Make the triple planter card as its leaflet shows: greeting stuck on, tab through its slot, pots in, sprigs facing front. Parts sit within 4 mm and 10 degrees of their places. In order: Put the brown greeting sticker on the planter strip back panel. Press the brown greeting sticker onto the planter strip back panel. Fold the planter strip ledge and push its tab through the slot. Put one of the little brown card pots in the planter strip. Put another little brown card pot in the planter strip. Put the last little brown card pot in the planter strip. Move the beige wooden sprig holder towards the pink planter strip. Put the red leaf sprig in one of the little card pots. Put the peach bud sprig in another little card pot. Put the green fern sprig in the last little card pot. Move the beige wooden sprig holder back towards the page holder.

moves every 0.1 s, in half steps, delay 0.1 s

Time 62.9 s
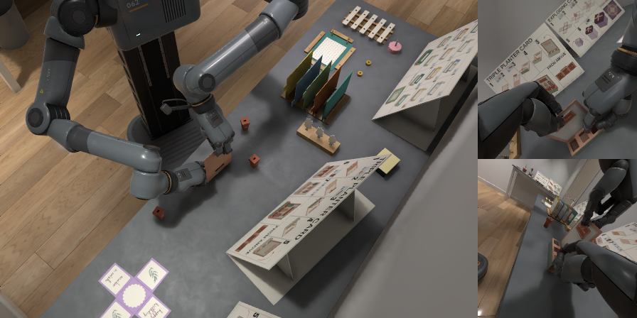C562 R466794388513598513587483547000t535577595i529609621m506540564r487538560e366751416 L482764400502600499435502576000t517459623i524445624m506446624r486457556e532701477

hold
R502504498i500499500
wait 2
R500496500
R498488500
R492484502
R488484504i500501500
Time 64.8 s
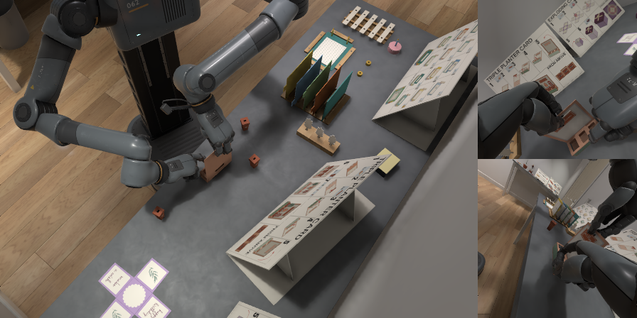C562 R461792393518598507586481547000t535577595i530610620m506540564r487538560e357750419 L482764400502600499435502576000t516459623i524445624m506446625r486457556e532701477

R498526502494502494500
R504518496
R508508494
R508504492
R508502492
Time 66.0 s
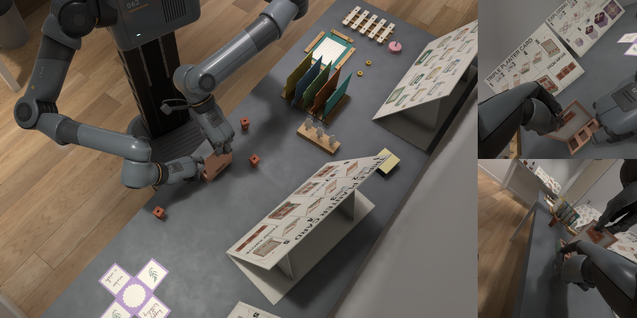C562 R462797392522597503586479547000t535577595i530610621m506540564r487538560e356753422 L482764400502600499435502576000t516459623i524444624m506446625r486457556e532701477

R498486500
R502488496
R504494496
R502504496 Lt502493497i499508497m500503498
R502508496
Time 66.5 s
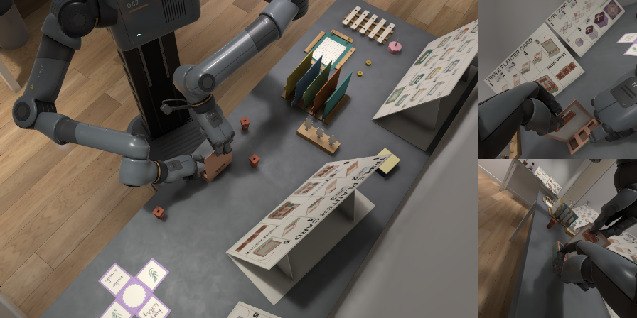C562 R462794392522597503586479547000t535577595i530610621m506540564r487538560e356752421 L482764400502600499435502576000t516459623i524444624m506446625r486457556e532701477

R504508496
R504510496
R506510496i500498501
R504508496500500502500
R504508498
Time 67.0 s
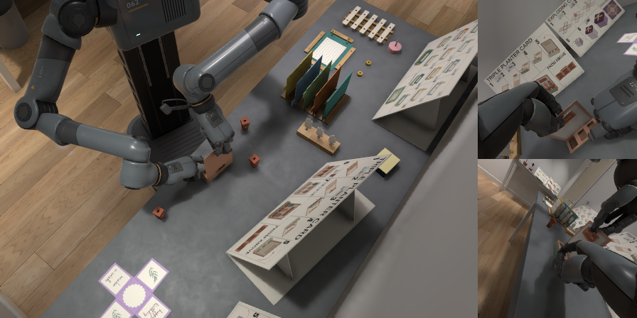C562 R462795391523597503586478547000t535577595i530612620m506540564r487538560e357753421 L482764400502600499435502576000t517460623i524445624m506446624r486457556e532701477

Ri500496501
hold
Ri499495502
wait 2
Ri499494502 L504506496502500502500
R500508498 L506506494504500504500
L508504492506500504500
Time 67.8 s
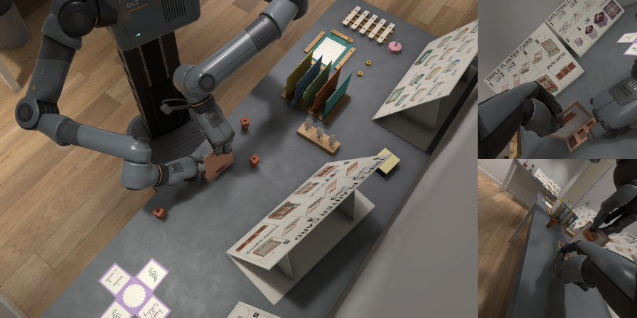C562 R463795391523597504585478547000t535577595i530612620m506540564r487538560e357753421 L482764400502600500435501576000t517460623i524446624m506446624r486457556e532701477

Ri499494502 L508504492506500504500
hold
Ri499493503
hold
Ri499492503
hold
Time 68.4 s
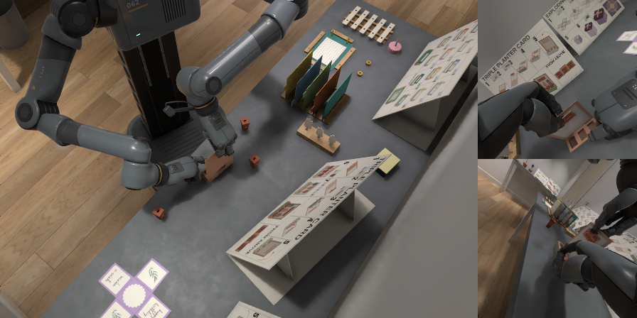C562 R463795391523597504585478547000t535577595i530611620m506540564r487538560e357753421 L483764399499600503435497576000t517460623i524446624m506446624r486457556e532702478

hold
R500512498
R500516496
R500518496i499492502
R500520496i499491503
R502518496
R504518496
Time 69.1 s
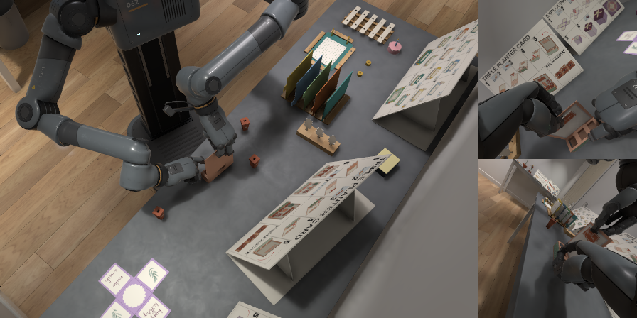C562 R463795391525597504585476547000t535577595i530612620m506540564r487538560e357753422 L483764399499600503435497576000t517460623i524446624m506446624r486457556e532702477

Ri499489504
R504516494i499489504
Ri499488504
hold
Ri499488504
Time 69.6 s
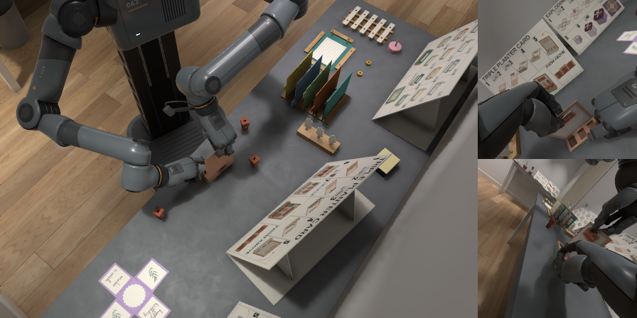C562 R463795391525597505585476548000t535577595i530612620m506540564r487538560e358753421 L483764399499600503435497576000t517460623i524446624m506446624r486457556e532702477

Ri499487504
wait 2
R502518496i499486504 L506506494502500502500
L508506492504500504500
hold
L504506496502500502500
Ri499486504 L504506496
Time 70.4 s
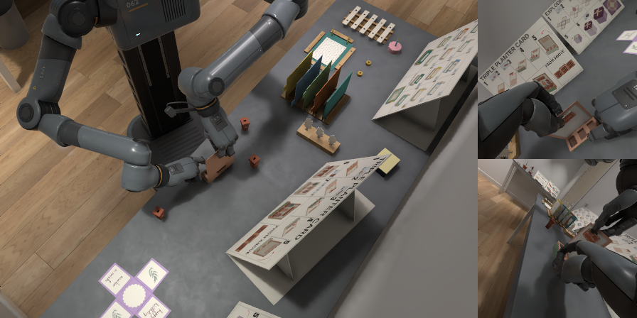C562 R463795391525597505585476547000t535577595i530611620m506540564r487538560e358753421 L484764398498600504435495576000t517460623i524446624m506446624r486457556e533702478

hold
hold
R498514498 Lt500492498
R496510500
R494502500
R492494500i499486504
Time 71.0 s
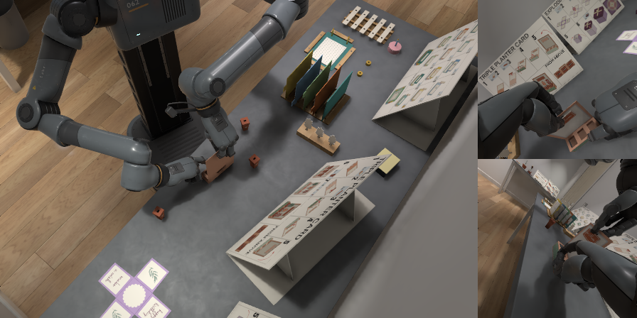C562 R463795391525597505585476547000t535577595i530610620m506540564r487538560e358753421 L484764398497600504435495576000t516460623i524446624m506446624r486457556e533702478

R490486498
R488478496i500503499
R476472488i501510497
R462472479i501511497
R452470479i501508498
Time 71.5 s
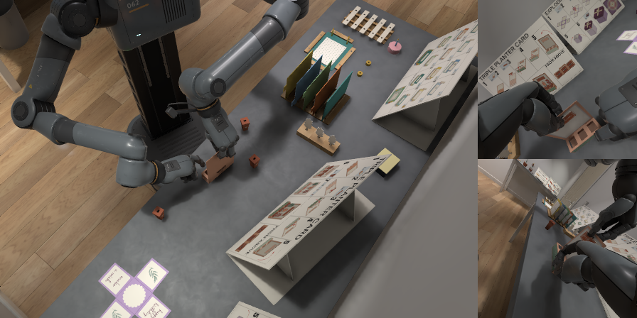C562 R460790390522597503586479547000t535577595i529602623m506540564r487538560e355750421 L484764398497600505435495576000t516460623i524446624m506446624r486457556e533702478

R450468481
R458472485 L500504500
R470480489 L500502500
R484490496
hold
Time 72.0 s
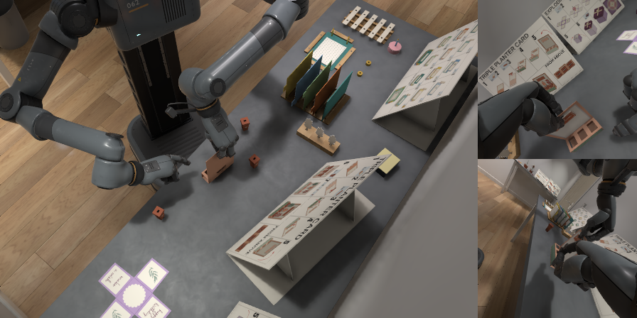C562 R448782385522597503586479547000t535577595i530610621m506540564r487538560e347745422 L484764398497600505435495576000t516460623i524446624m506446624r486457556e533702478

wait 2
Lt501496499i500503499m500501500
Lt500501500i500501500m500501500
Li500499500m500499500
Lt500502500i500498500m500498500
Lt500502500i500498500m500497500
Lt500503500i500497500m500497500
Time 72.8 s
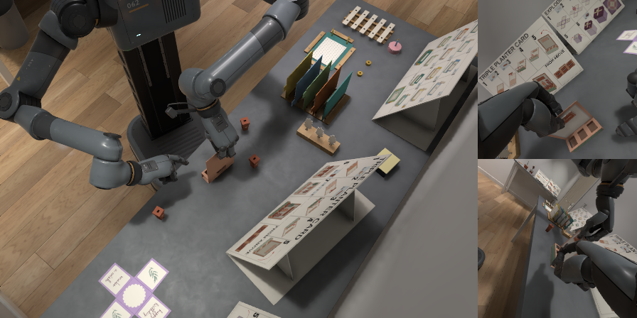C562 R447782385522597503586479547000t535577595i530610621m506540564r487538560e347745423 L484764398497600505435494576002t516462624i524444624m506444624r486457556e533702478

Lt500508500i501493500m500493500r500501504
Lt501506500i501494500r500501505
R500500500 Lr500501505
Li500499500r500501505
Lt500501500r500501505
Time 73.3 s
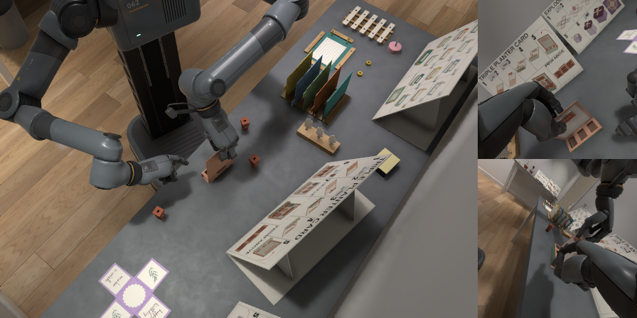C562 R447782385522597503586479547000t535577595i530610621m506540564r487538560e347745423 L484764398497600505435494576015t517469624i525437624m506437625r487458562e533702478

Lr500501504
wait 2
Lr500500501
hold
L502500502
hold
L500500502
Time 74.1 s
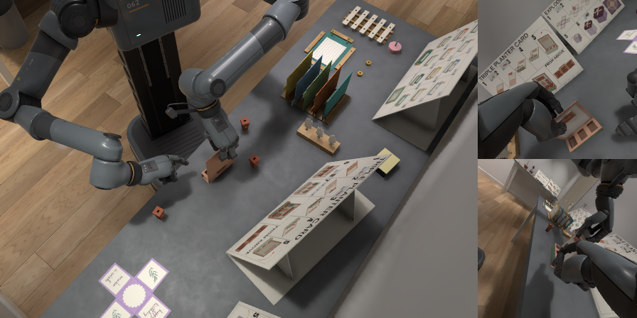C562 R447782385522597503586479547000t535577595i530610621m506540564r487538560e347745423 L484764398497600505435494576016t517469624i525437624m506437625r487460567e533702478

hold
hold
L500480500
L500464500
L500460500
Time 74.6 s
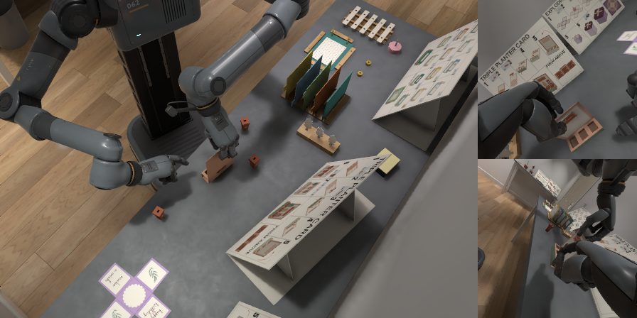C562 R447782385522597503586479547000t535577595i530610621m506540564r487538560e347745423 L484762398497600505435495576016t517469624i525437624m506437625r487460567e533701478

L500466502
L500478500
hold
hold
hold
hold
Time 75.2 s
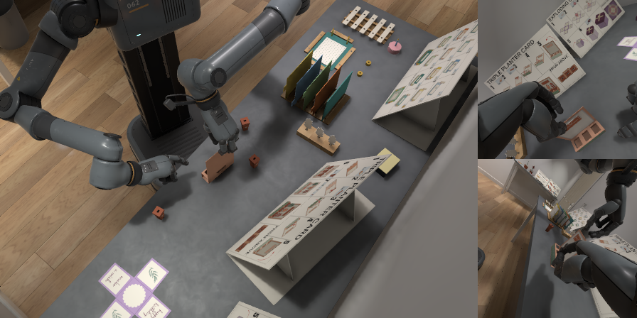C562 R447782385522597503586479547000t535577595i530610621m506540564r487538560e347745423 L484756398497600505435494576016t517469624i525437624m506437625r487460567e533698479

Lt500501501i500498501
Lt500510502i501488503m500507494
Lt500525502i503473503m500518477
Lt500535499i503465499m500519461
Lt500534496i503470496m500509463
Lm500502477
Lm500501490
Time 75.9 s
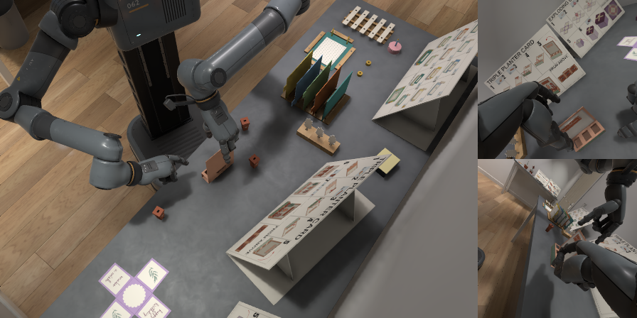C562 R447782385522597503586479547000t535577595i530610621m506540564r487538560e347745423 L484756398497600505435494576057t517502624i528402626m506457587r487460567e533698479

Lm500501494
Lm500500496
hold
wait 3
Rt500496505i500499500m500500501
Rt498478519i500498501m500501503r500500501
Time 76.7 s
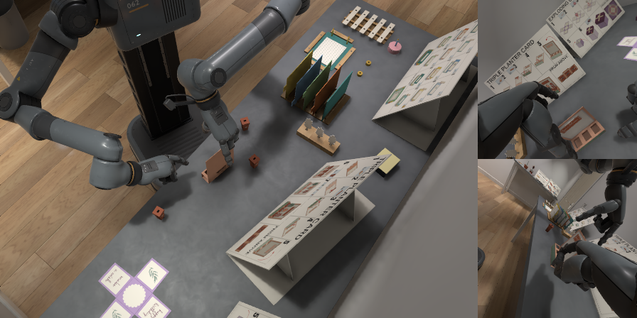C562 R447782385522597503586479547000t535577595i530610621m506540564r487538560e347745423 L484756398497600505435494576071t517513622i529395624m506456575r487460567e533698479

Rt491445531i499497503m500502506r500501503
Rt487421523i500496503m500501506r500501504
Rt485433509m500503508r500501504
Rt489457497m500502505r500502504
Rt493481496r500502503
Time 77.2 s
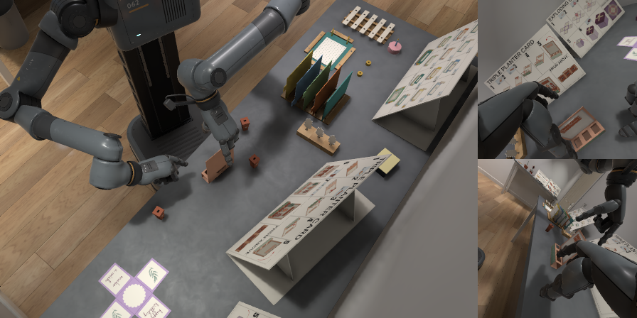C562 R447782385522597503586479547052t524506626i529606623m506542572r487539563e347745423 L484756398497600505435494576071t517513622i529395624m506456575r487460567e533698479

Rm500501501
hold
hold
hold
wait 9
R496498492494496496500t500511502i499492501 L498492510t500489502i499504501
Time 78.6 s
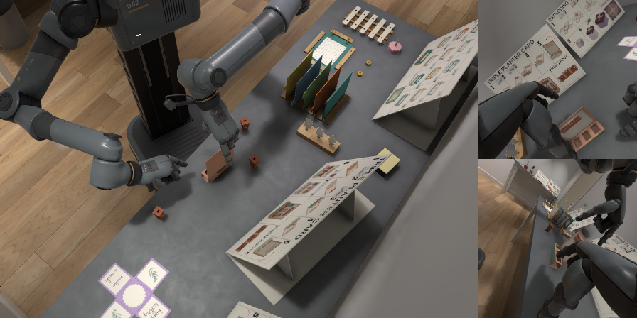C562 R447782385522597503586479547071t517487622i529605624m506544575r487540566e347745423 L484756398497600505435494576071t517513622i529395624m506456575r487460567e533698479

R492496484486492492500t500517502i499486501 L496482518t500483502i499510501
R490494476478490488500t500517502i499485501 L494476524t500483501i498514501
R489492470474490484500t500512500i499488500 L494474526t500487500i499513500
R487492468470488481500t500511500i499488500 L494474528t500488500i499512500
R485492466470486481500t500513500i499488500 L494472528t500489500i499512500e510494512
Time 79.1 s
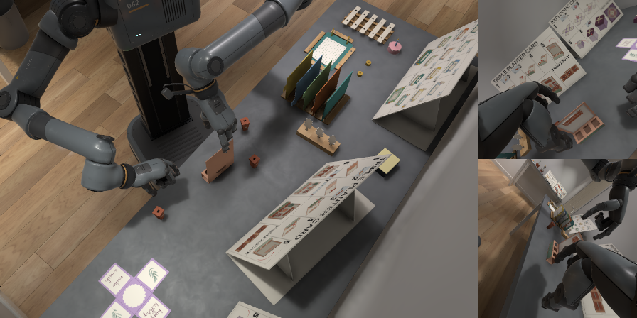C562 R445781379533594489580479557043t517506624i527587625m506544575r487540566e346746424 L483751404497600505435495576044t517493623i527410625m506456575r487460567e534696481

R485492464470486479500t500513500i499488500 L492472528t500490500i499512500
R485492462472488478500t500501500i500498500 L494474528t500495500i499512500
R487492464474488478500t500511498i499488498m500500498r500500499e498510510 L494472528t500499500i499505500
R487494466474486478500t500499500i500496500m500499500r500500501 L492472528t500499500i499505500
R487498470474486478500t500502500m500500501 L494474526t500498500
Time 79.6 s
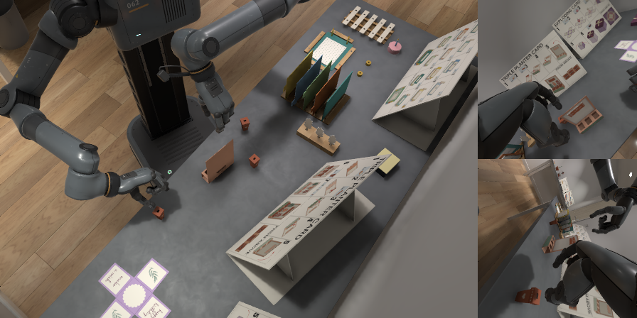C562 R442778368553580471568481571021t517520623i526572624m506544574r487540566e344749428 L481743411497600504435495576026t517483624i526426625m506456575r487460567e536693484

R490502478478490480500t500504500i499495500m500500501r500499500 L496478524t500497500
R494512482486494488500t501517497i499484496m500500497r500500497 L496480520t500499500i500502500
R496520486t500502500i500498500m500500499r500500499 L496482516t500495499i499506499m500500498r500500498
R498514492t500496501i501506501m500500501r500500501 L498490510t500499500i500501500m500500499r500500499
Lt500499500i500498500r500500501
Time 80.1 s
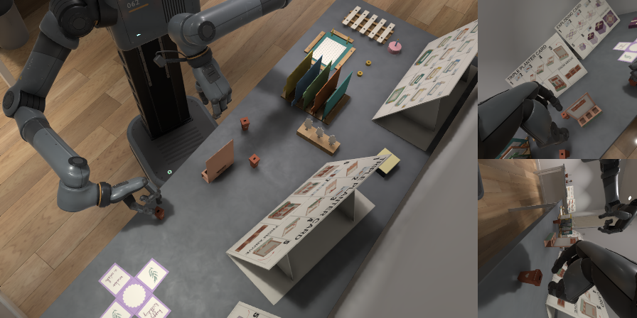C562 R440780362564568465560484578009t517528623i525563624m506543573r487540565e346753430 L479737417497600505435495576019t517479623i525431625m506456574r487460566e538690486

R500500500 L500500500m500500501r500500501
Ri500502500 Li500498500
hold
L496504502500500504500
L492514506500496514500
L484528512502490528500e516520514
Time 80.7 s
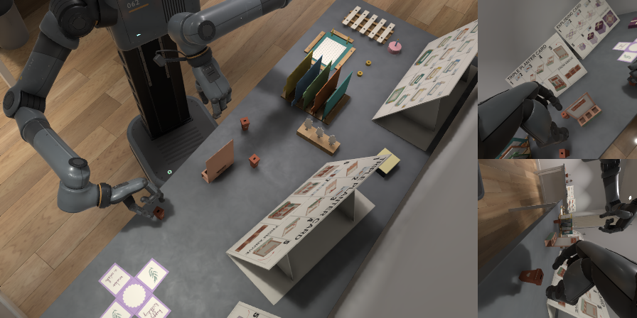C562 R440781362564568465561484578020t517521624i526572625m506544575r487540567e346753430 L479738417496600505435494576021t517480623i526428625m506456575r487460567e538690487

L474540520505484542500e522528520
L466546527507476556500e526538528
L455546533511468568500e533552539
L449540539517456580500e533560547
L445530541522444590500e535560561
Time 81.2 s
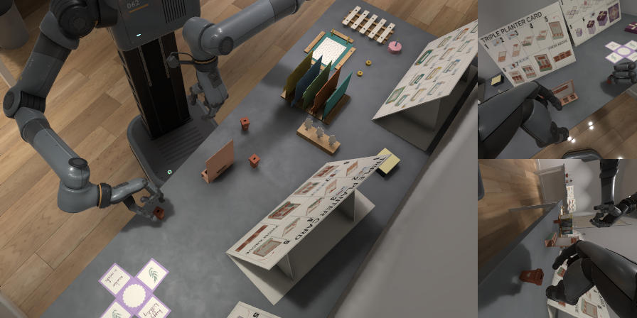C562 R440781362564568465561484578020t517521624i526572625m506544575r487540567e346753430 L469748423454588505432461562021t517480623i526428625m506456575r487460567e544699493

L449516537530432597500e533560571
L459500529542420603500e531566581
L478488518550412605500e524560588
L502486508560404607500e516556594
L528490496568400605500e510548598
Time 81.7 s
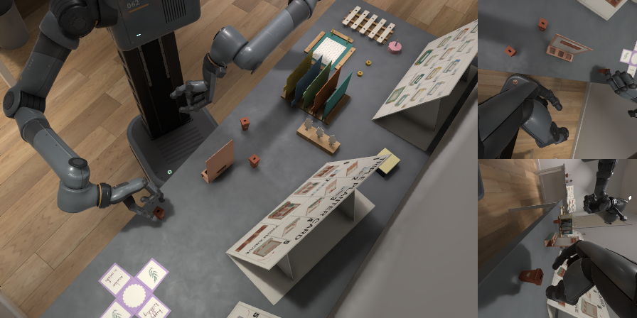C562 R440781362564568465561484578020t517521624i526572625m506544575r487540567e346753430 L456748430407522469477403501021t517480623i526428625m506456575r487460567e552716512

L552504491576398603500e504538598
L572520489578400599500
L586540495578402593500
L592558506574406587500
L592572518571410579500
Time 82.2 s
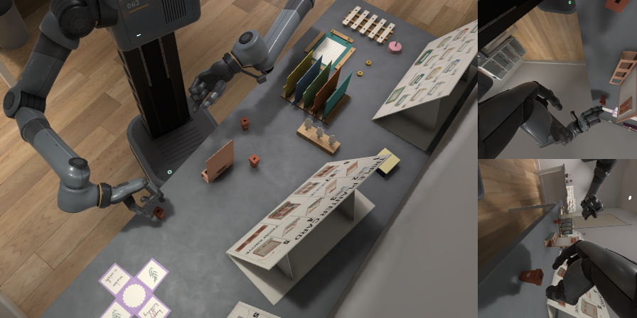C562 R440781362564568465561484578020t517521624i526572625m506544575r487540567e346753430 L473751425467504406579447470021t517480623i526428625m506456575r487460567e553724537

L584576527563420569500
L573576535557428559500
L559568539547438547500
L545558537537452535500
L531542531526466524500
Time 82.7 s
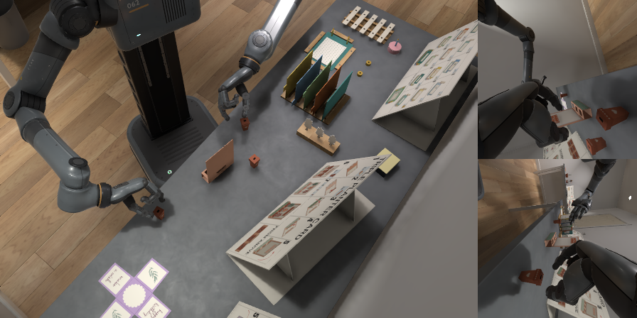C562 R440781362564568465561484578020t517521624i526572625m506544575r487540567e346753430 L497773434518555419596510527021t517480623i526428625m506456575r487460567e550723554

L518526520516478514500
hold
L502502500
L500500498500500500500
L500498500
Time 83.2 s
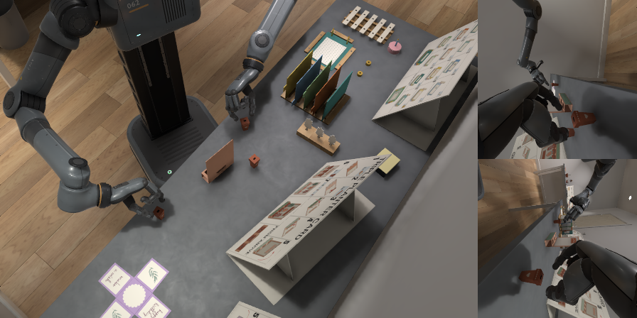C562 R440781362564568465561484578020t517521624i526572625m506544575r487540567e346753430 L502780439523568431587516546021t517480623i526428625m506456575r487460567e549722557

hold
hold
hold
hold
L502512500
L504524502500502498500
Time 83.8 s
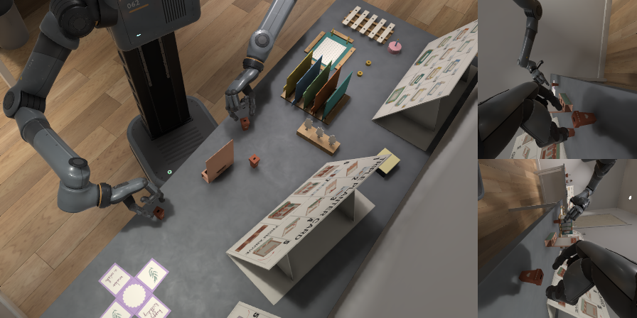C562 R440781362564568465561484578020t517521624i526572625m506544575r487540567e346753430 L502780439523568431587516546021t517480623i526428625m506456575r487460567e549722557

L504524502
L502520502
L500518500
L498518500
hold
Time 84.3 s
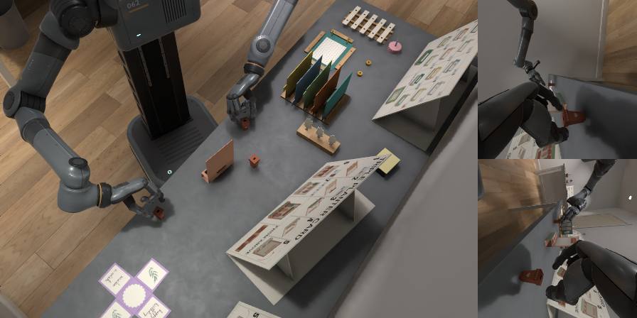C562 R440781362564568465561484578020t517521624i526572625m506544575r487540567e346753430 L502786439523568431588516545021t517480623i526428625m506456575r487460567e548726558

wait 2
L500500500t500497500i500502500
Lt500495500i500504500
Li500504500
Lt500496500i500504500
Lt500496500i500504500
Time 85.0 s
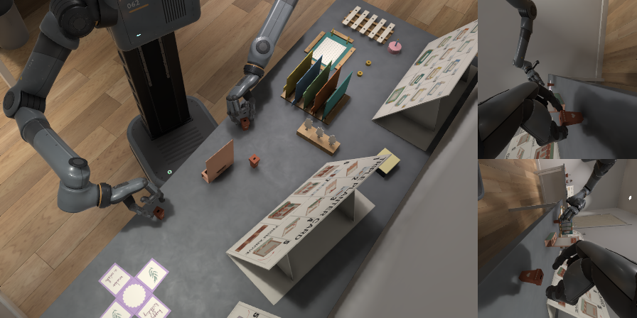C562 R440781362564568465561484578020t517521624i526572625m506544575r487540567e346753430 L502787439523568431588516545015t517476623i525432625m506456575r487460567e547727558

Li500504500
Lt500497500i500505500
Lt500501500i500501500
Lt501496499i500504499m500500498r500500498
Lm500500497r500500497
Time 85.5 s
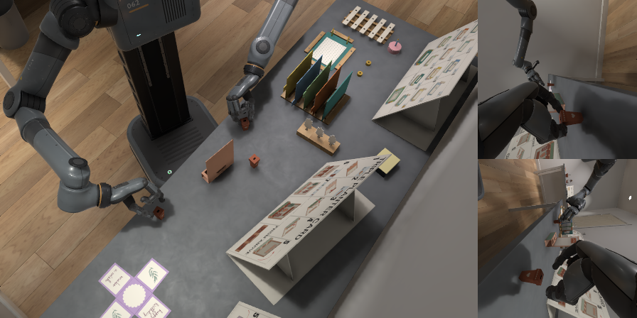C562 R440781362564568465561484578020t517521624i526572625m506544575r487540567e346753430 L502787439523568431588516545011t517473624i525436625m506456575r487460567e547727558

Lt501493499i500505499
Lm500500497r500500497
Lt500495499m500500497r500500497
Lm500500497
Li500506498m500500497r500499498
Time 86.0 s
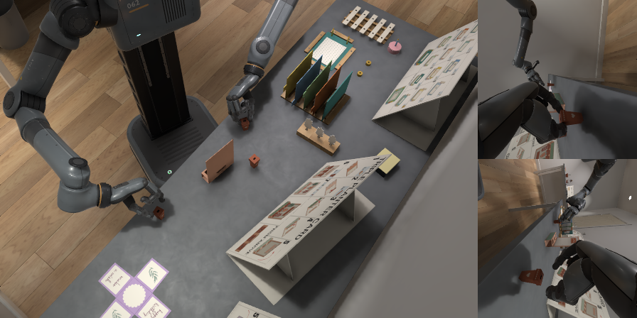C562 R440781362564568465561484578020t517521624i526572625m506544575r487540567e346753430 L502787439523568431588516545009t517472623i525436625m506456571r487460562e547727558

L500498500
L498488496
L494478490498496500500
L484476472498488500500
L475480452500480500500
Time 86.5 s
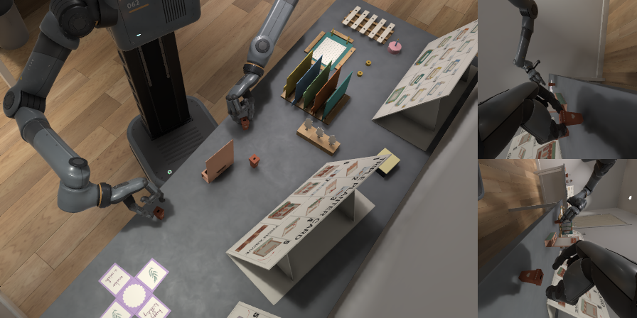C562 R440781362564568465561484578020t517521624i526572625m506544575r487540567e346753430 L502784438524568431587516546010t516472623i525436625m506456568r487459561e548726557

L467482435500474500500e511538416
L461480427500470500500e502554400
L457478425500468500500e490562392
L459480427500468500500e476564388
L465482437500470500500e470554399
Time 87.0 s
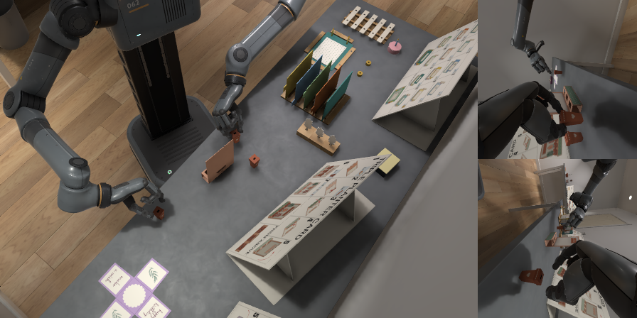C562 R440781362564568465561484578020t517521624i526572625m506544575r487540567e346753430 L493779421540568439574516566010t516472623i525437625m506456568r487459561e549738534

L471488451500474500500t502495499m500500499r500500499e467542417
L479492464500482500500
L486498476
L494500488498498500500
hold
